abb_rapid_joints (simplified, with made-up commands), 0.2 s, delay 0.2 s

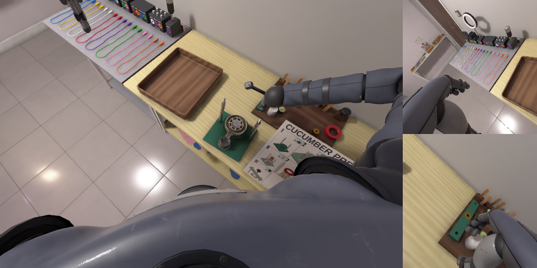R joints 69 61 -115 104 24 -65 121, 471 -386 103, 0 0 -100, 71 -70 0, 46, tips 15 17 125, 23 77 126, 6 78 126, -10 40 66, -22 39 59. L joints 97 39 -71 106 64 -103 73, 560 170 524, 1 0 -100, -97 -26 0, 96, tips 15 12 123, 21 -106 124, 4 -106 125, -13 -107 122, -28 -104 102. Torso joints 866. Base. Head -12 66. Camera 109 -12 753, 40 -8 -91, -21 -98 0
T_ROB_R: MoveAbsJ [69.4,61.3,-115.3,104.0,24.2,-64.6,120.8], v10, fine, tool0;
T_ROB_R: g_MoveTo 45.5;
T_ROB_R: Set_thumb [15.1,16.8,124.8];
T_ROB_R: Set_index [23.5,77.1,125.8];
T_ROB_R: Set_middle [6.0,77.6,125.6];
T_ROB_R: Set_ring [-10.2,39.9,65.9];
T_ROB_R: Set_little [-21.7,38.7,59.3];
T_ROB_L: MoveAbsJ [97.0,39.5,-71.1,105.6,64.0,-103.0,72.9], v10, fine, tool0;
T_ROB_L: g_MoveTo 96.0;
T_ROB_L: Set_thumb [15.1,12.0,123.1];
T_ROB_L: Set_index [21.1,-105.7,124.2];
T_ROB_L: Set_middle [4.0,-106.2,125.3];
T_ROB_L: Set_ring [-12.5,-106.9,121.5];
T_ROB_L: Set_little [-28.1,-104.4,102.2];
Set_torso [865.6];
Set_base [0.0,0.0,0.0];
Set_head [-12.0,66.1];

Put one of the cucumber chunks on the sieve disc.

T_ROB_R: MoveAbsJ [68.5,67.9,-116.2,92.9,24.4,-47.9,112.6], v300, fine, tool0;
T_ROB_R: g_MoveTo 45.6;
T_ROB_R: Set_thumb [15.1,16.6,124.8];
T_ROB_R: Set_index [23.4,77.3,125.8];
T_ROB_R: Set_middle [6.0,77.6,125.5];
T_ROB_R: Set_ring [-10.3,40.2,65.4];
T_ROB_R: Set_little [-21.5,38.6,59.2];
T_ROB_L: MoveAbsJ [97.0,39.5,-71.1,105.6,63.9,-103.0,72.8], v10, fine, tool0;
